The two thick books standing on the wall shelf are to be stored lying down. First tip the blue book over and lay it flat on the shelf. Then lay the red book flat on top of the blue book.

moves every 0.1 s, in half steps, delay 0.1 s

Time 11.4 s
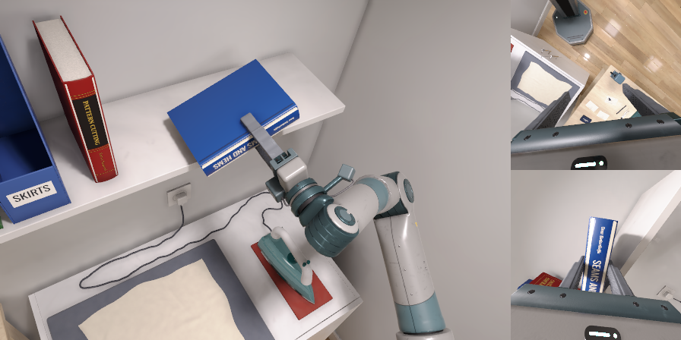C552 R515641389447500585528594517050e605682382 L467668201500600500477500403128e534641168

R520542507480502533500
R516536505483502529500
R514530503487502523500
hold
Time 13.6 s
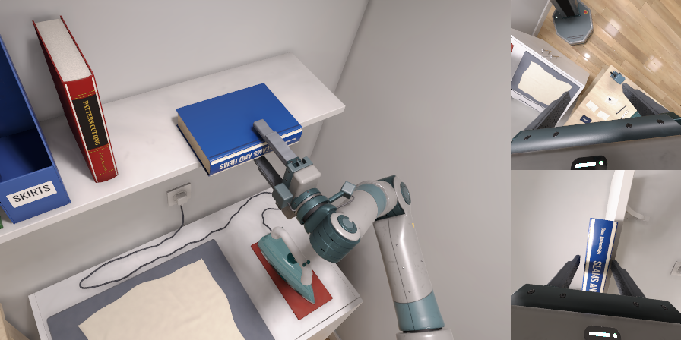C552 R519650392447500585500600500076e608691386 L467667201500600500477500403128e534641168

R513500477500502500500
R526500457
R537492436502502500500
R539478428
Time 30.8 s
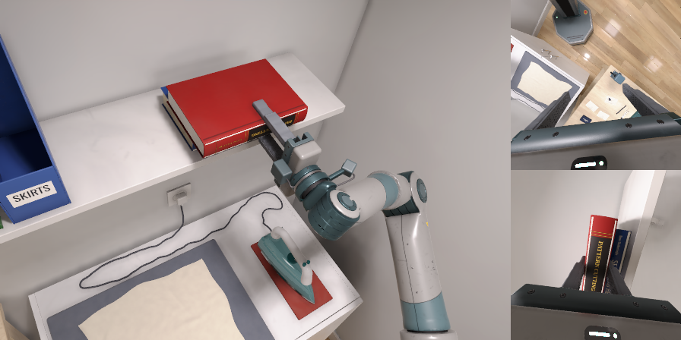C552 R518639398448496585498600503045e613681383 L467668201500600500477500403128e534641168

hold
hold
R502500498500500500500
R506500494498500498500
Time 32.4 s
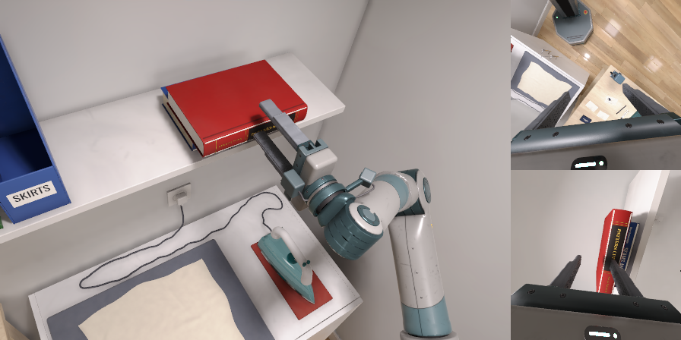C552 R519628384447500585500600500071e608670377 L467668201500600500477500403128e534642168

R482498535
R478500537
R476502539
R476502539
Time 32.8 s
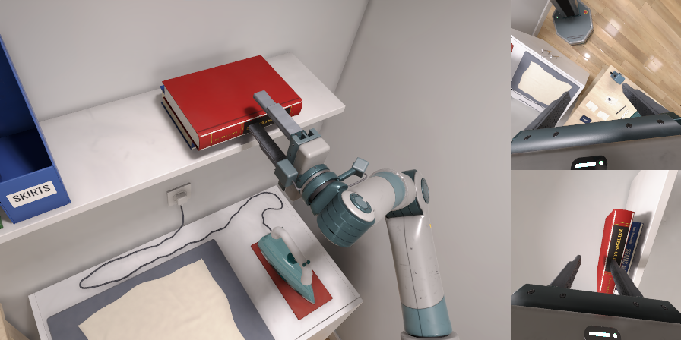C552 R516628388447500585500600500071e607672377 L467667201500600500477500403128e534642168

R478502541
R478502541e498508504
R480502539
R482502537
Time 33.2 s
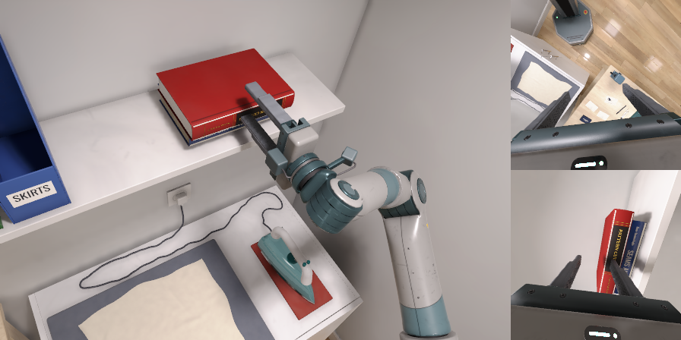C552 R512628394447500585500600500071e607673378 L467668201500600500477500403128e534642168

R487502525
R493500514
hold
hold
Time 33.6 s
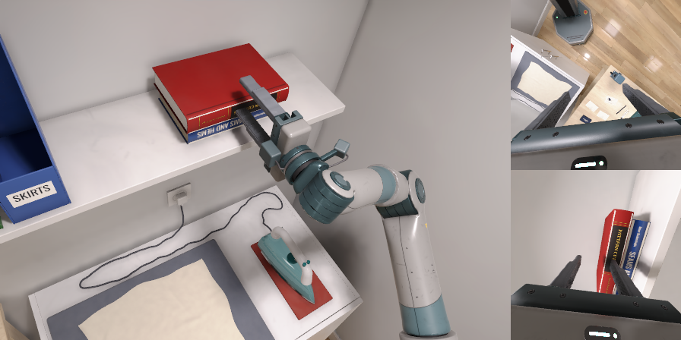C552 R510628398447500585500600500071e606674378 L467668201500600500477500403128e534642168

hold
R504498498
R509496486
R517490469
R529482444
R536474424
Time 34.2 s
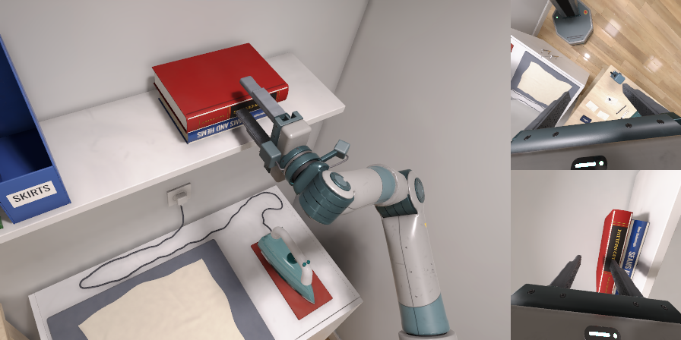C552 R510628397447500585500600500071e607673378 L467668201500600500477500403128e534642168

R542472412e497464476
R542472412e497460474
R536476426
R529482444
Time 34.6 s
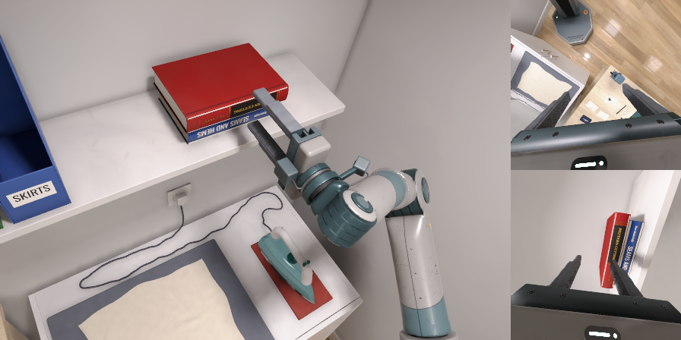C552 R517624384447500585500600500071e607668375 L467667201500600500478500403128e534642168

R518490467
hold
R504496494
hold
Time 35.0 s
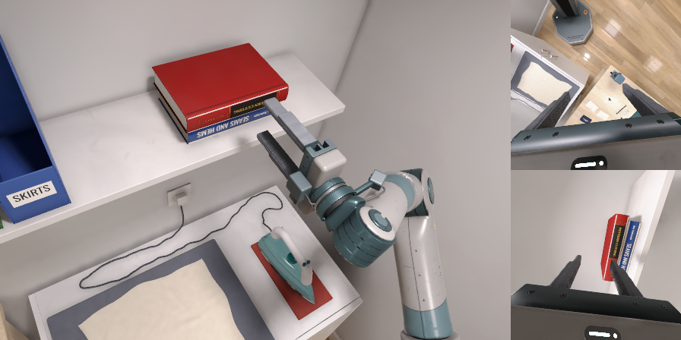C552 R520622377447500585500600500071e606665373 L467668201500600500477500403128e534642168

hold
hold
hold
hold
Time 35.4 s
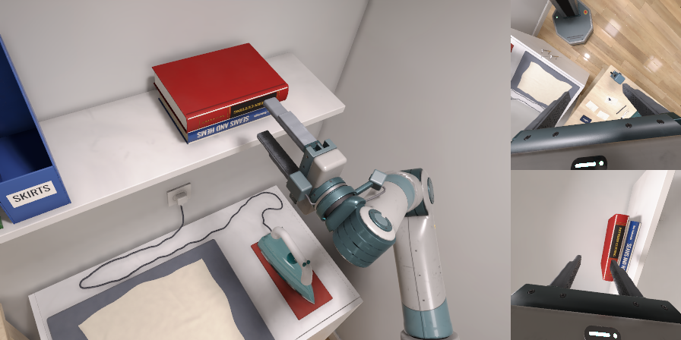C552 R520622377447500585500600500071e606665373 L467668201500600500477500403128e534641168

R502498496
hold
hold
hold
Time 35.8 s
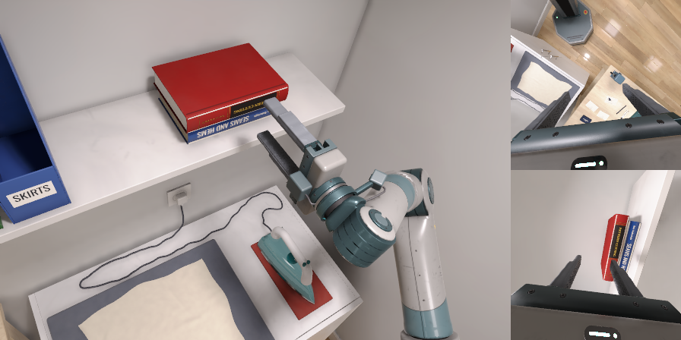C552 R520622377447500585500600500071e606665373 L467667201500600500477500403128e534641168

done
